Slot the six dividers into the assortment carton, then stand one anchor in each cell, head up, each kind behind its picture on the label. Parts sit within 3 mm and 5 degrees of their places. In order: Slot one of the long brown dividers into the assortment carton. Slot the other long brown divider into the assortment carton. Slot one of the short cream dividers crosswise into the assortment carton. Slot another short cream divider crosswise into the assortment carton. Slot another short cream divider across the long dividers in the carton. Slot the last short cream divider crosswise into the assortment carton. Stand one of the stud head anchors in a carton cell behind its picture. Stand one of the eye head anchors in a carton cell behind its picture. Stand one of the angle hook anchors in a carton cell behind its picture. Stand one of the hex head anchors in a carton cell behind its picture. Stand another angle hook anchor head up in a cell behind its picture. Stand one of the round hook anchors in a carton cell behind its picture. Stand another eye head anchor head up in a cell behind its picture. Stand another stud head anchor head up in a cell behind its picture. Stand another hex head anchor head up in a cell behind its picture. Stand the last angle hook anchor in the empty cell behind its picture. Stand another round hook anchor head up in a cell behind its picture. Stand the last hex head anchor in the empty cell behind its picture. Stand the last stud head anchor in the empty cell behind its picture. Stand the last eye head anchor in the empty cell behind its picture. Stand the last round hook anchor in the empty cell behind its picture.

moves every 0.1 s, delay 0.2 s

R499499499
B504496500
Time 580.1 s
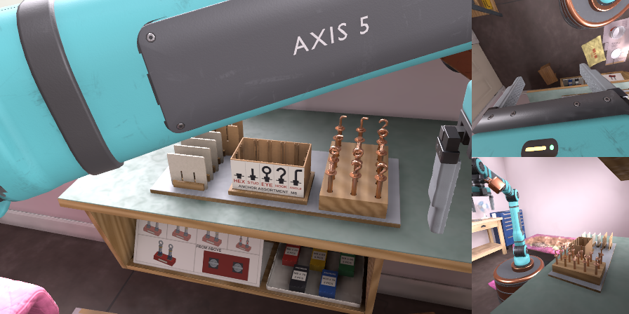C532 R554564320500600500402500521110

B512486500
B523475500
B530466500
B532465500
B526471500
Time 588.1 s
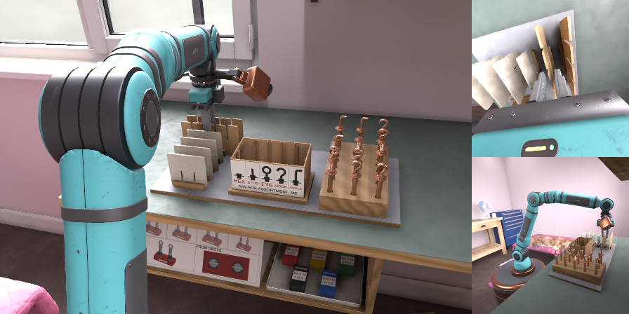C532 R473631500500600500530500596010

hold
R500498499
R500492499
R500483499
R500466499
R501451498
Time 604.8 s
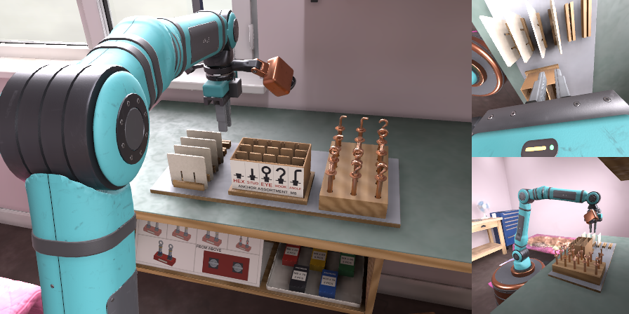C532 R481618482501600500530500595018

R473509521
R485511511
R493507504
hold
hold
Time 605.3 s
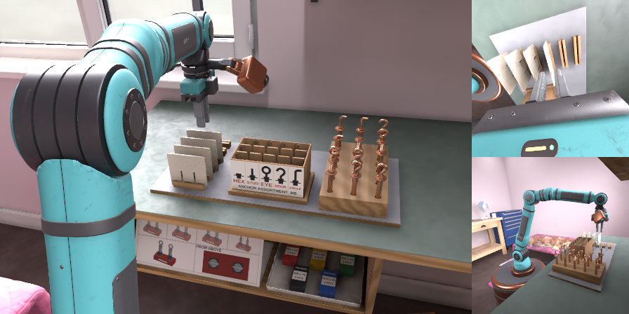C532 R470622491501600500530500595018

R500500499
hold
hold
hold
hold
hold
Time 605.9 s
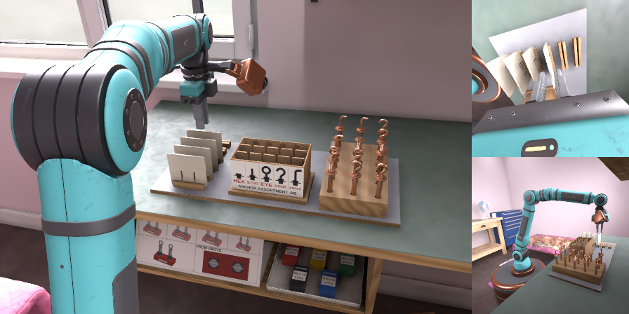C532 R470622491500600500530500595018

hold
R501498499
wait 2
R501504499
R501510498
R501517498
R500521498
R500520499
R500515499
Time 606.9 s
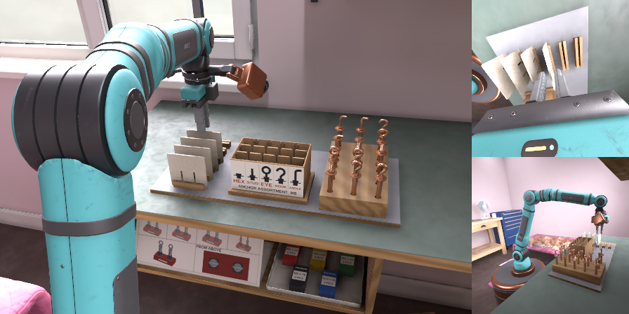C532 R470626491500600500530500595018

R500509499
R500504499500499500482
hold
R500499499
hold
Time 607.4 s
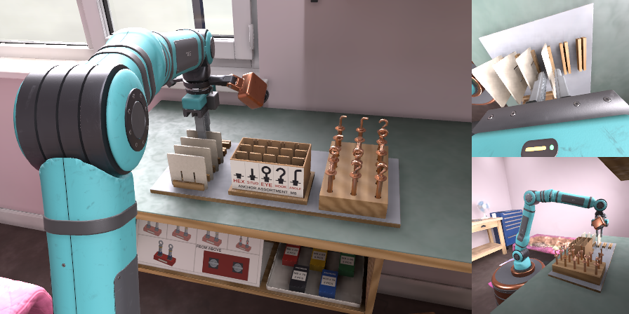C532 R470631491500600500530500595002

R500497499
R500491499
R500482499
R500465499
R500449499
R500434499
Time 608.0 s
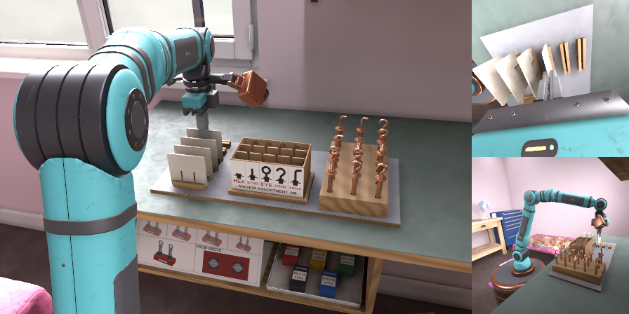C532 R470628491500600500529500596002

R502427498500499500500
R510428493500492501500
R520435487500482501500
R535452477500468501500
R547470470500456500500
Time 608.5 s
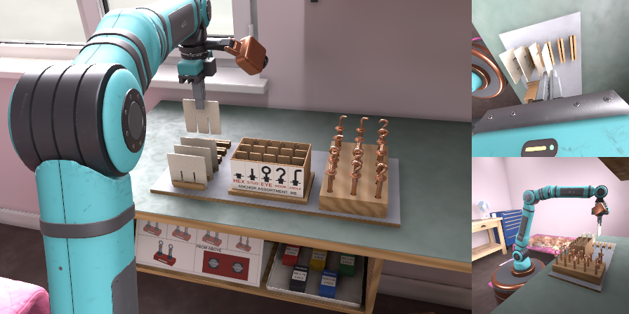C532 R471604490500600500526500597002

R556486465500449500500
R560494463500445500500
R561497461500443500500
R562498461501443499500
R562499461501442499500
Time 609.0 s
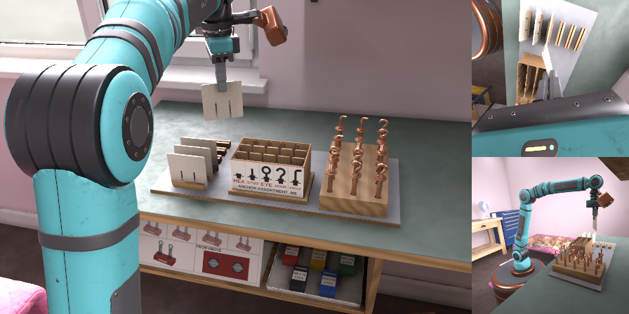C532 R489595478499600500468500595002

R562499461501444499500
R561503461500448500500
R558507463500456500500
R547517469500470500500
R534525478
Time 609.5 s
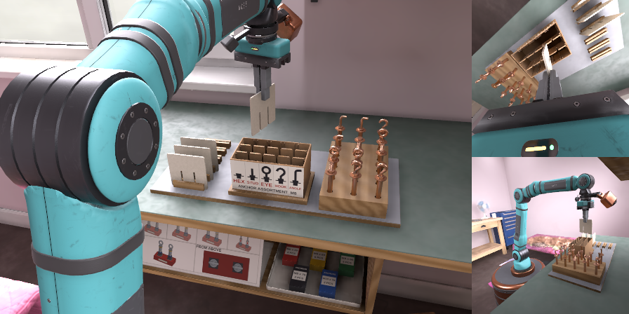C532 R512595463500600500413500549002

R519526486
R509521493
R503513496500499499500
R501506498
hold
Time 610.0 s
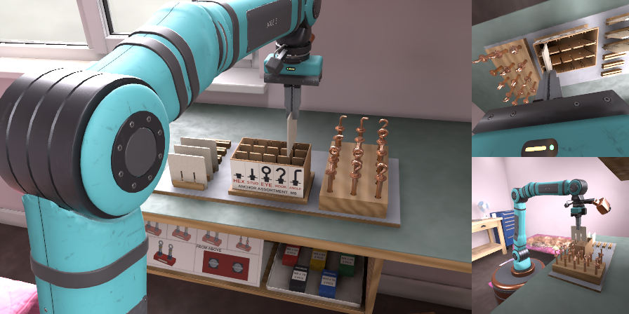C532 R523604456500600500405500530002

hold
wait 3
R498498500
hold
hold
hold
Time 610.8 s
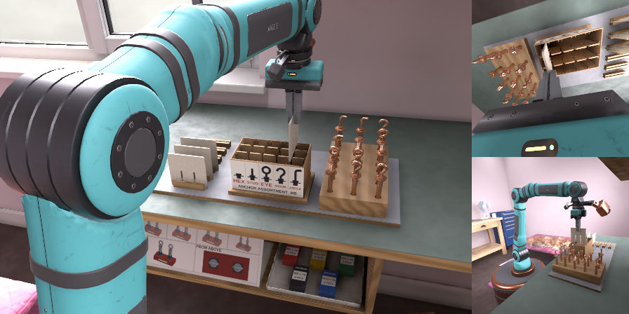C532 R523605455500600500405500530002

R499499499
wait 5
R499503500
R499508500
R499514500
R499519500
R499530499
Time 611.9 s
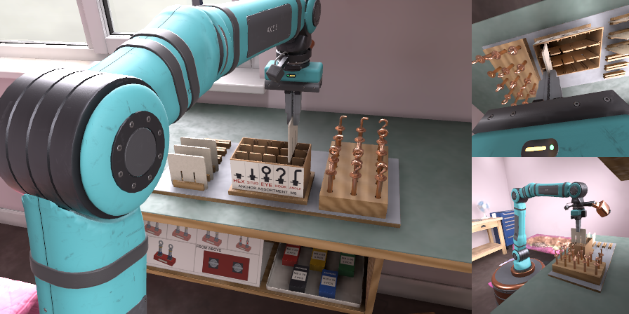C532 R523607456500600500405500530002

R499541499
R499548499
R499549499
R499541499
R499530499
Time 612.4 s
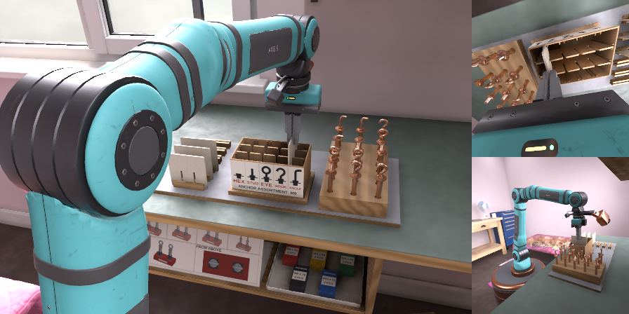C532 R523622456500600500405500530002

R499517499
R499508499
hold
hold
hold
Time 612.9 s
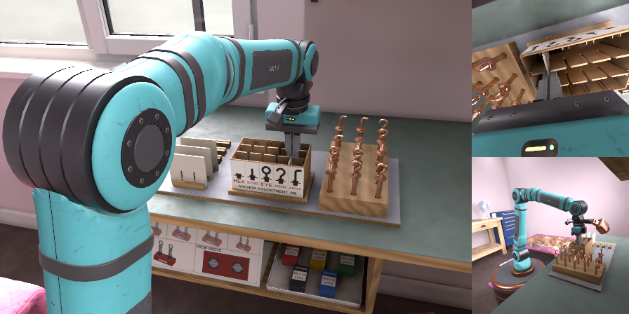C532 R523630456500600500405500530002

R499499499500500500516
hold
hold
hold
R500494500
R500487500
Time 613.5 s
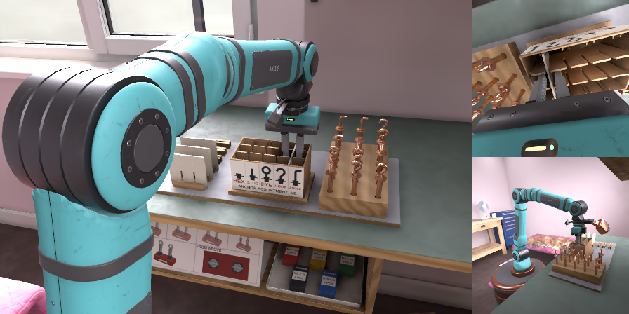C532 R523630456500600500405500530018

R497477501500501500500
R491466503
R478465508500508500500
R462473514500521500500
R448484520500535500500
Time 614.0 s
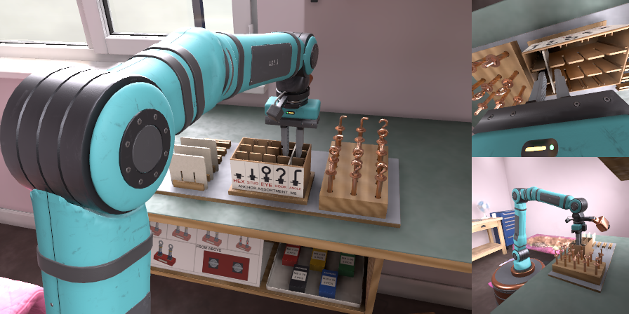C532 R522623456500600500405500531018

R441493523500547500500
R438496524500553500500
R438498524500557500500
R438499524500558500500
R438499525500559500500
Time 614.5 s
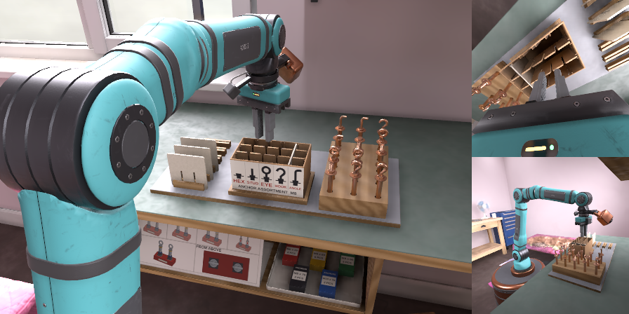C532 R503618465500600500431500573018

R438499525500559500500
R438499525500559500500
R441500523500552501500
R446503520500539501500
R458507516500525501500
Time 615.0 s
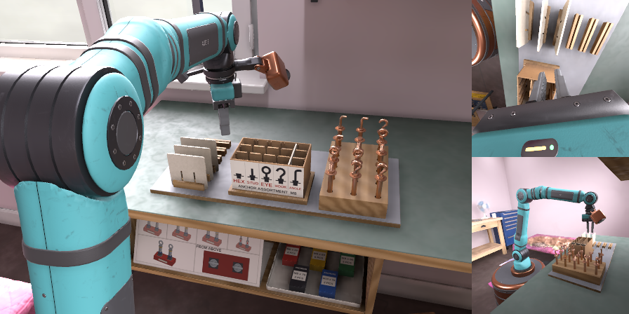C532 R480618476501600500502500600018

R473511510
R486510505
R494507501
hold
hold
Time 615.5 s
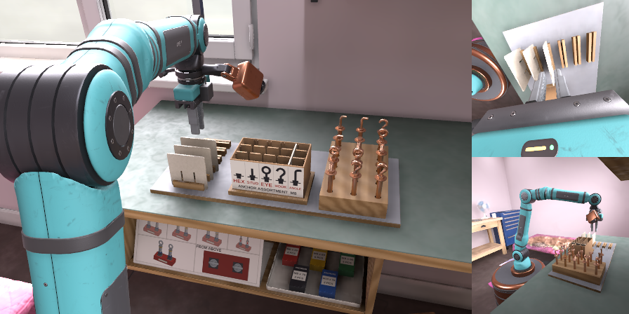C532 R467622481500600499530501595018

hold
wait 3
R502499499
hold
hold
hold
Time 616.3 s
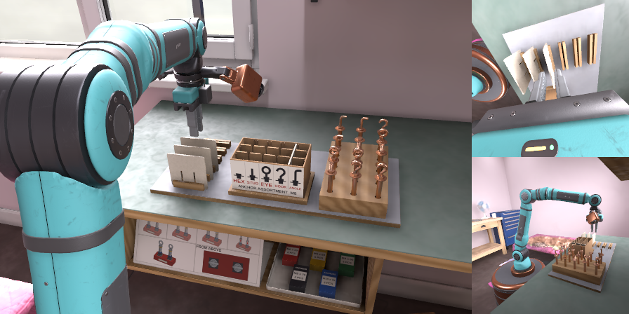C532 R467622481500600500530501595018

hold
R500504498
R501509497
R501517497
R501521498
R500520498
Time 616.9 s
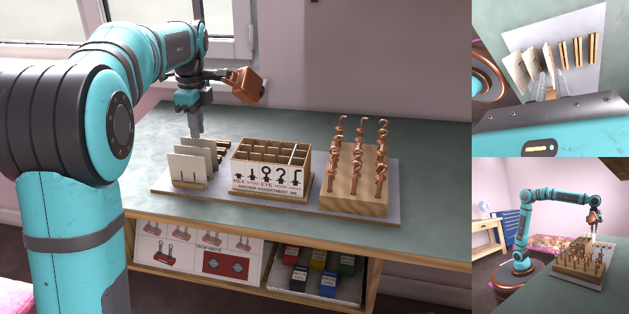C532 R467625481500600500530500595018

R500515499
R500508499
R500503499501499499482
hold
hold
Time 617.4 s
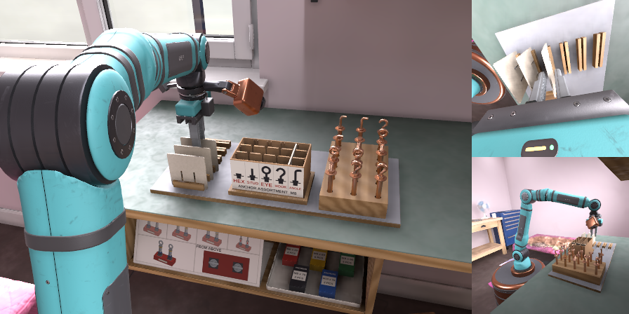C532 R467631481500600500530500595018

R500499499500500500500
R500498499
R501492499
R501483499
R500466499
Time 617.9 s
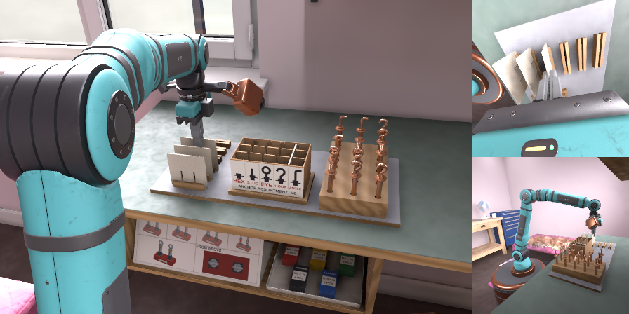C532 R467630481500600500530500595002

R500451499
R503437498500498500500
R508433495500494500500
R521441490500482500500
R533456484500468500500
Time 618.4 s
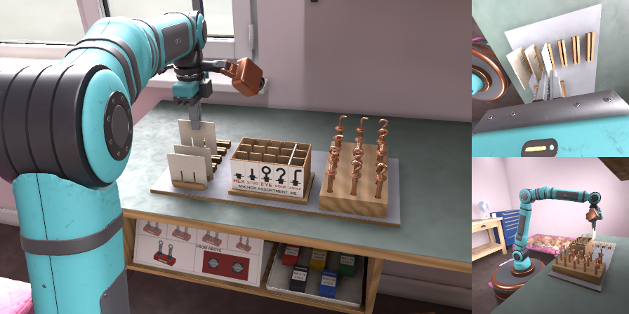C532 R468613481500600500528500596002

R544473480500456500500
R550486477500449500500
R553494476500446500500
R555497475500445500500
R555498475500445500500
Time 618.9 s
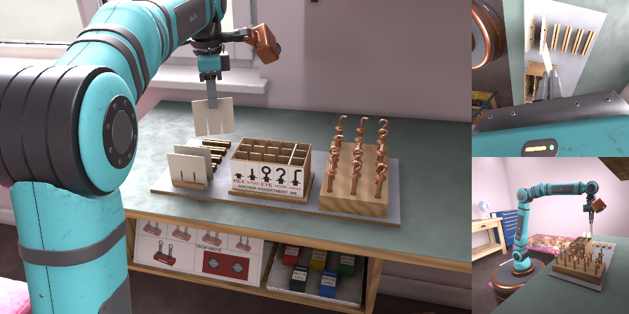C532 R483602473500600500476500597002

R555499475500444500500
R554499475500444500500
R553499476501446500500
R550500477501456500500
R544502480501468500500
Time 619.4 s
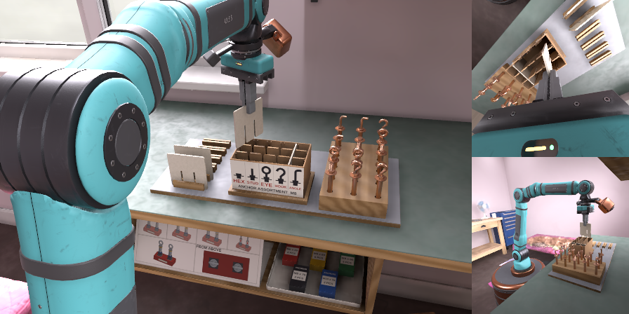C532 R504602464500600500417500556002

R531505485500482499500
R519508491500491499500
R508507495
hold
hold
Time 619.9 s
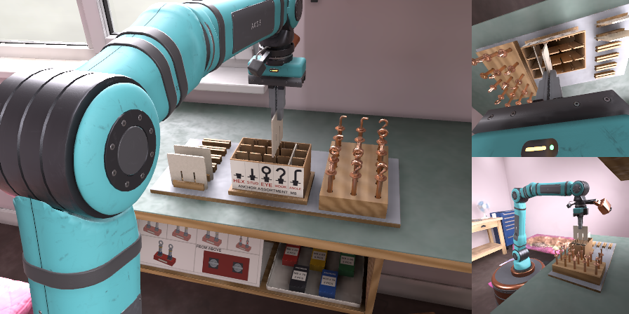C532 R516604458500600500405500530002

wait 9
R498503500
R497508501
R497514501
R498520501
R499530500
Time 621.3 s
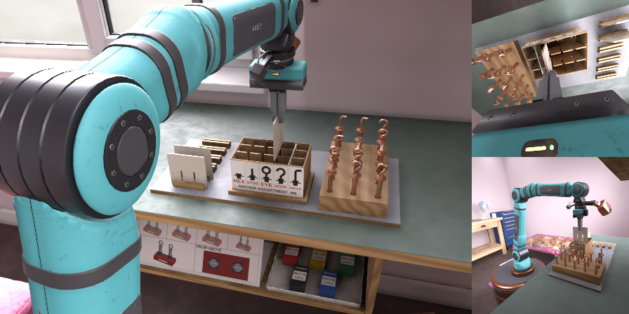C532 R515606458500600500405500530002

R499540499
R499548499
R499549499
R499541499
R499530499
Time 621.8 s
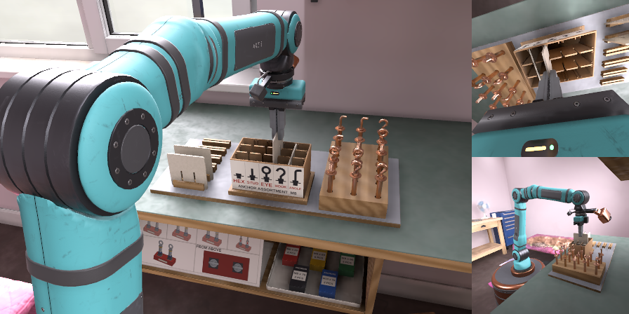C532 R515620458500600500405500530002

R499517499
hold
R500502499500501500500
hold
hold
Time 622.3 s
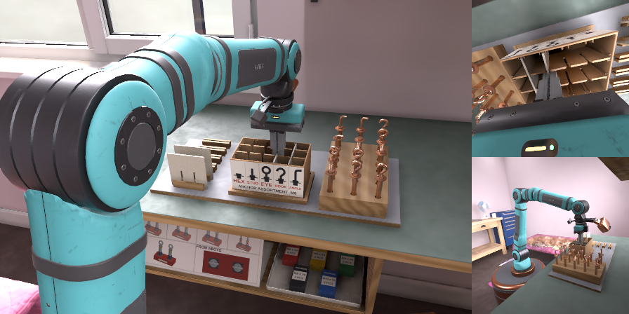C532 R515630458500600500405500530002

hold
R499500499500500500516
hold
hold
hold
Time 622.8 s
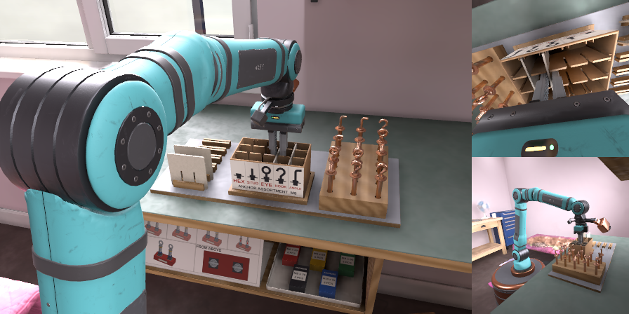C532 R515630458500600500405500530018

R499497499
R499491499
R499482500
R494471501
R487463502500503500500
R473468505500514500500
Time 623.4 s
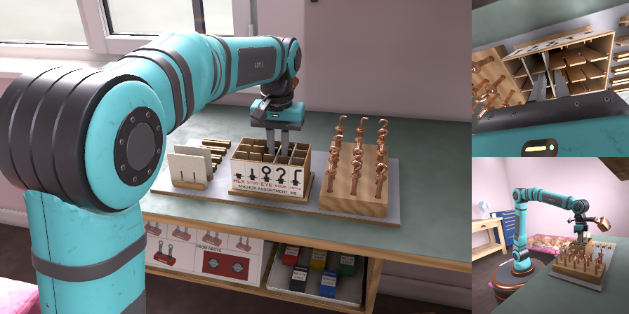C532 R515626459500600500405500530018

R459478508500528500500
R450489510500542500500
R445496512500550500500
R445498512500555500500
R445499511500557500500
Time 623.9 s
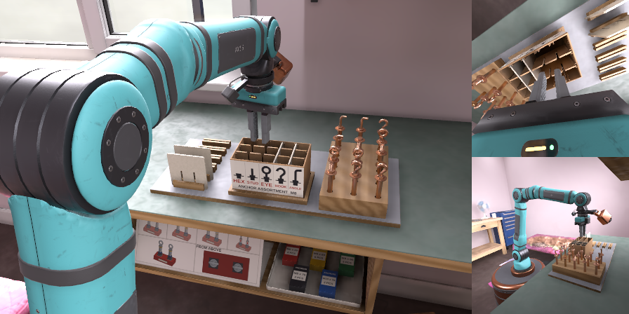C532 R501618462500600500422500562018

R445499511500558500500
R445499511500558500500
R445499512500558500500
R446499512500556500500
R449502511500546500500
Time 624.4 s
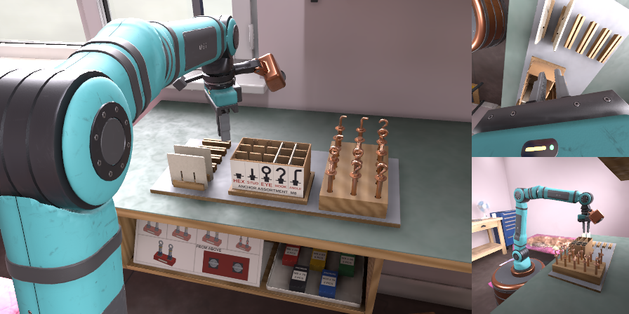C532 R480618468500600500486500599018

R454505509500533500500
R467509506500519501500
R480511503500510501500
hold
hold
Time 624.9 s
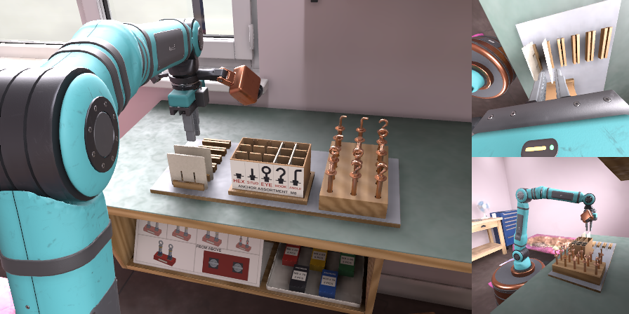C532 R465621472500600500529500596018

R499501499
hold
hold
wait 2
R501499499
hold
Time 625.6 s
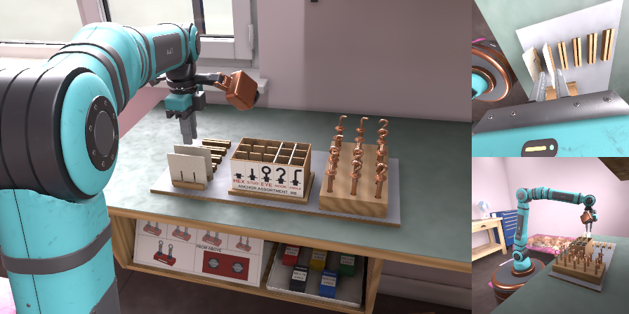C532 R464622472500600500531500595018

hold
R501504497500499500500
R501510496
R501517496
R500521498
R500519499
R500515499
